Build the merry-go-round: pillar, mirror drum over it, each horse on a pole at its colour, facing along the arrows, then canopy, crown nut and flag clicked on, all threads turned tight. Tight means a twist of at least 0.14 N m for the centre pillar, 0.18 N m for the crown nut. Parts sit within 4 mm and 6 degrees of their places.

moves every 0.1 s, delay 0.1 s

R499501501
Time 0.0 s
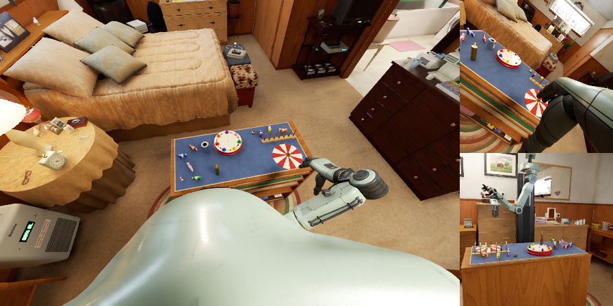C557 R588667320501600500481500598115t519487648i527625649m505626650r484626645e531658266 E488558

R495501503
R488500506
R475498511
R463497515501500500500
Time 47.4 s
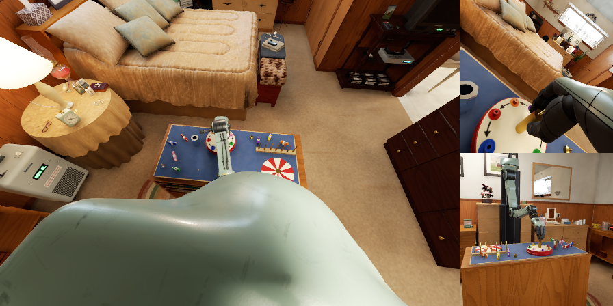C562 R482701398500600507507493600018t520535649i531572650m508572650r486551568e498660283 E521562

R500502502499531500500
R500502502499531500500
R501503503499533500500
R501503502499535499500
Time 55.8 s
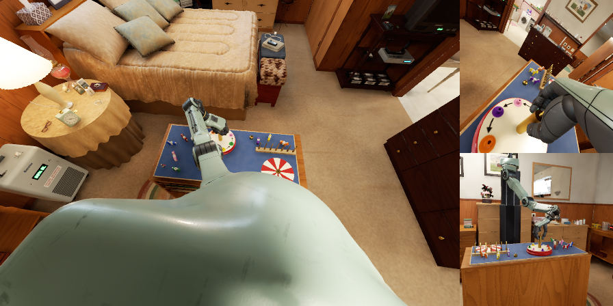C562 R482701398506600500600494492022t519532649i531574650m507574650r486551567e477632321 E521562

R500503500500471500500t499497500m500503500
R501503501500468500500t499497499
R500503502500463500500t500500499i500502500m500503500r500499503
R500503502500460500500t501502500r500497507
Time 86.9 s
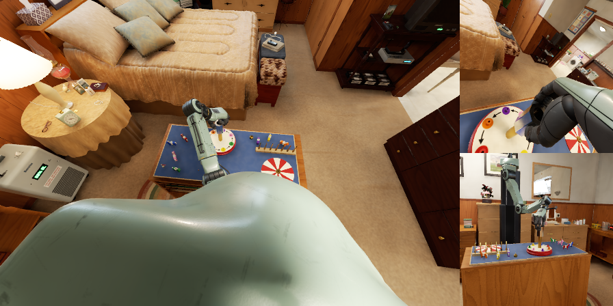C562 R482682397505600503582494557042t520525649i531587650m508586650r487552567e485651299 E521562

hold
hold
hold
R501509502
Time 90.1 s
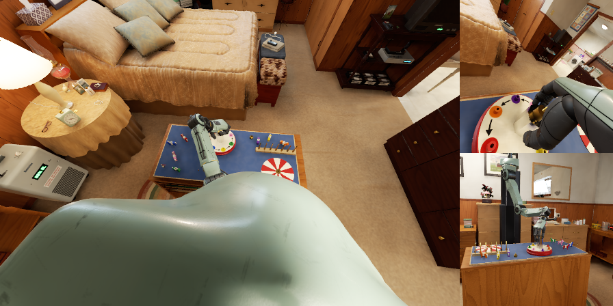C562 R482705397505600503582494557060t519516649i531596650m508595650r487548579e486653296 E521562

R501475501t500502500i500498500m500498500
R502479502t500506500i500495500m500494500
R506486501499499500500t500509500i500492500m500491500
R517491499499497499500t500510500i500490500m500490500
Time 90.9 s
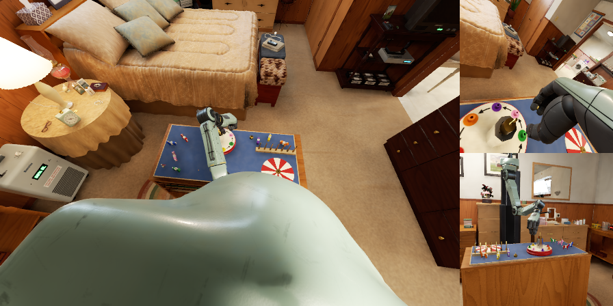C562 R497691394505600502576495565028t519532649i531579650m508580650r487548579e492656292 E521562

R553500493499490499500t500502499m500498499
R553501492499490499500t501507498i499496499m500497498r500500498
R553501492499490498500t500502500i500499500m499500500r500500501
R553502493499489498500t500501500i500499500m500499500r500500501
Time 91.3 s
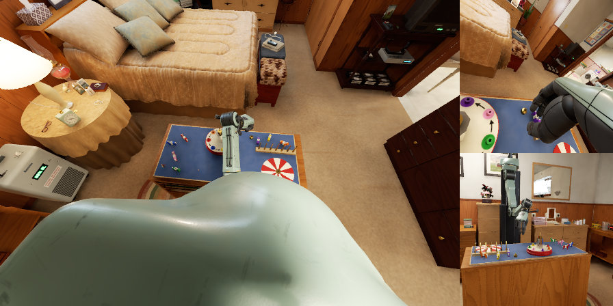C562 R520690390506600501565495576020t520536648i531576650m508576649r487548578e501660285 E521562

R553503493499489499500t500504499i500498499m500497499r500501498
R553503493499490499500t500499500i500501500m500501500r500500501
R553503492499490498500m500502501r500500501
R552504492500490498500
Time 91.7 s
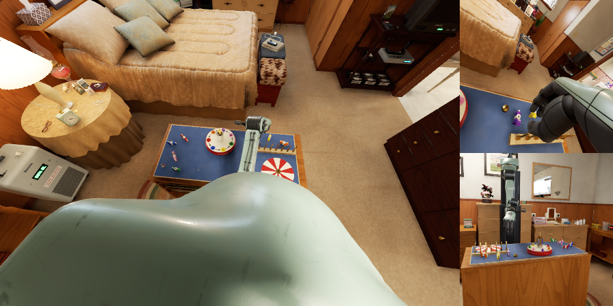C562 R544690386507600501551496586019t520537648i531576649m508576649r487548579e509661281 E521562

R552505492500490498500t500499501
R553506492499490498500
R554506493499490498500
R553507493500490499500
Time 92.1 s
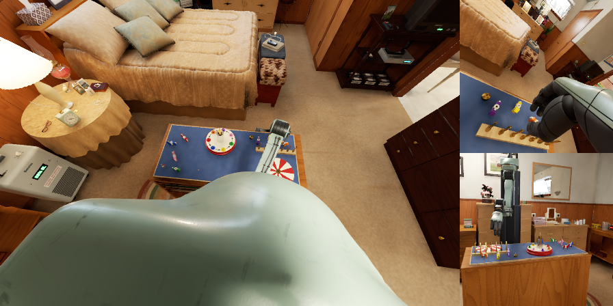C562 R567691382510600501537495593023t520535649i531577650m508577650r487549580e517660280 E521562

R553508492500490499500
R553509492499490498500
R552511492499490498500
R547513493500491498500
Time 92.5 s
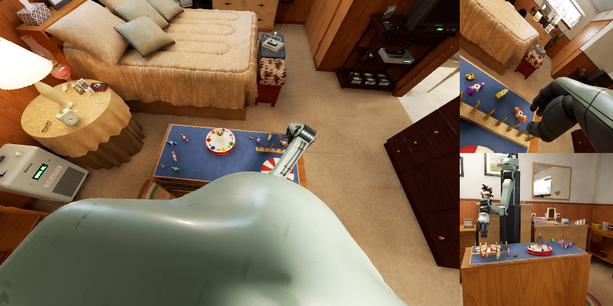C562 R590694377511599502522496598023t520535649i531577650m508577650r487549580e528657283 E521562

R539515495500493498500
R526516497500495499500
R514514499
R506509501500499499500
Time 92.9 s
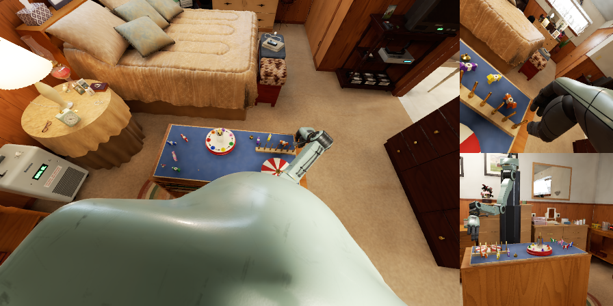C562 R604700375512599503512496599023t520535649i531577650m508577650r487549580e538652285 E521562

hold
hold
hold
hold
hold
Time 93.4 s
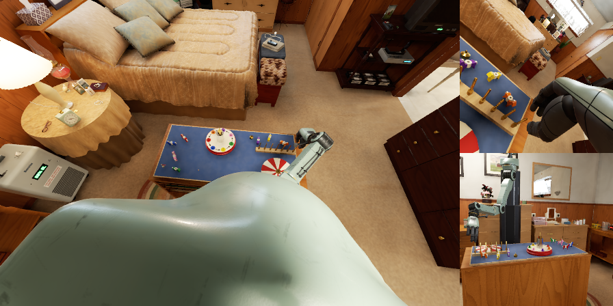C562 R605701375513599503511495599023t520535649i531577650m508577650r487549580e539652286 E521562

hold
hold
hold
R501503501
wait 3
R498509501
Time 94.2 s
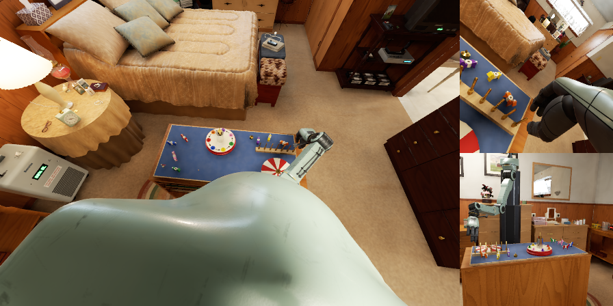C562 R605701375513599503511496599023t520535649i531577650m508577650r487549580e539652285 E521562

R495518500
R495528500
R498534501
R500536501
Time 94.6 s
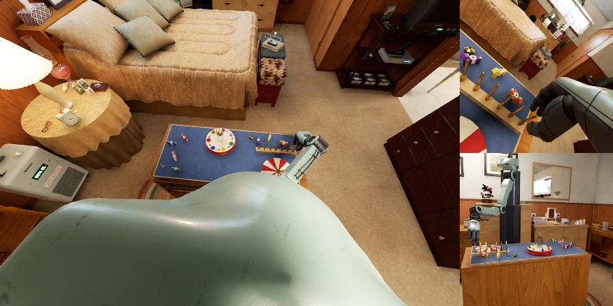C562 R603709374513599503511496599023t520535649i531577650m508577650r487549580e538653285 E521562

R501532502
R502523502
R501514501
R501508501
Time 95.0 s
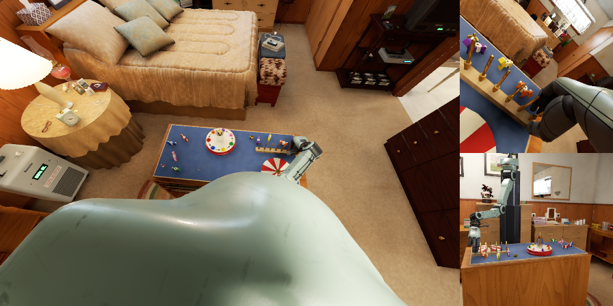C562 R603721374513599503511496599023t520535649i531577650m508577650r487549580e538652285 E521562

hold
hold
Rt500502500i500499500m500498500
Rt500505500i500496500m500495500
Rt500505500m500495500
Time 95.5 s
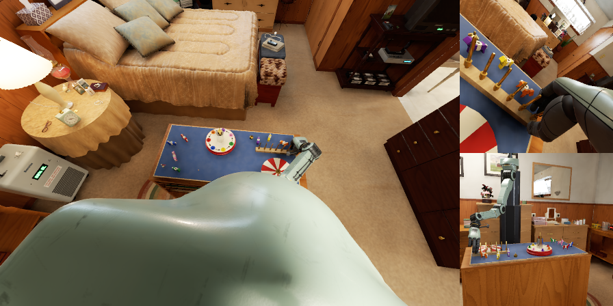C562 R603721374513599503511496599022t520536649i531577650m508577650r487549580e538652285 E521562

Rt500505500i500495500m500495500
Rt500505500i500495500m500495500
Rt500505500i500495500m500495500
Rt500505500i500495500m500495500
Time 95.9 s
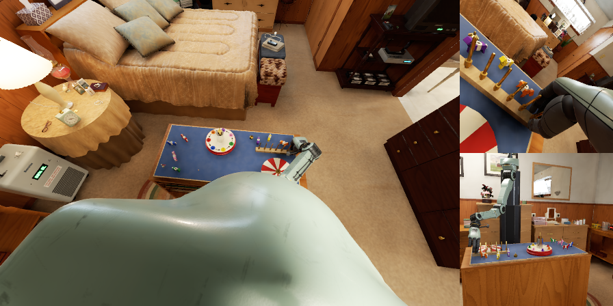C562 R603721374513599503511496599009t520542649i531571650m508570650r487549580e538652285 E521562

Rt500505500i500495500m500494500
Rt499500500i500497500m500499500
Rt500504498i499499499m500498498r500500499
Rt500509496i499498498m500497497r500500497
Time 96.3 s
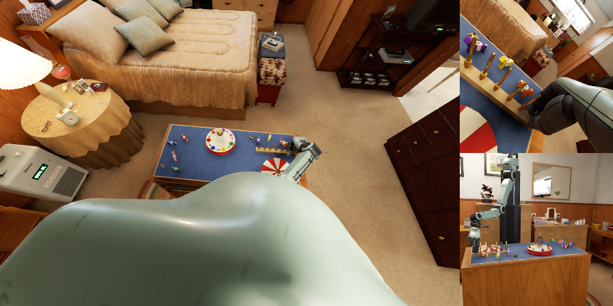C562 R603721374513599503511495599003t520545650i531567650m508566651r487549580e538652285 E521562

Rt501512496i499496498m500495497r500500496
Rt501510497
Rr500500497
Rr500500497
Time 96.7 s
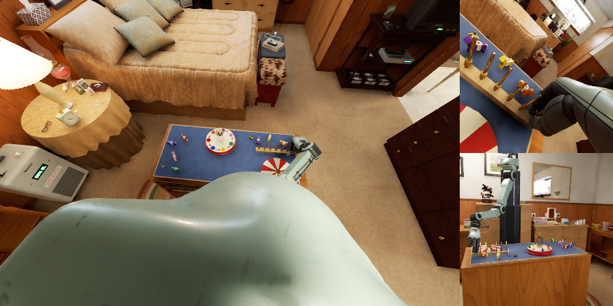C562 R603721374513599503511496599001t520547648i531568650m509566649r487549576e538652285 E521562

Rr500500497
Ri498494498r500501497
R501501502r500501497
R501495502
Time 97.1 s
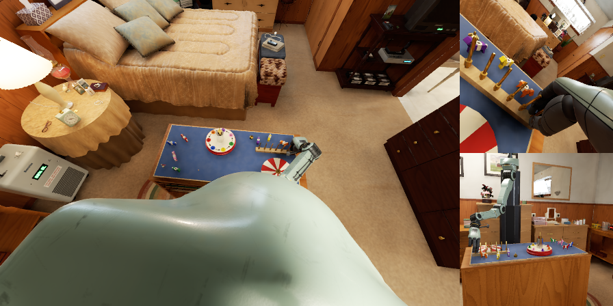C562 R603721374513599503511496599001t520547648i531568650m509566649r487549572e538652285 E521562

R501488502r500501497
R501479502t500507498i499495498m499497499
R501473502t500505499i499496499r500501498
R501471502t500506498m500498499r500501499
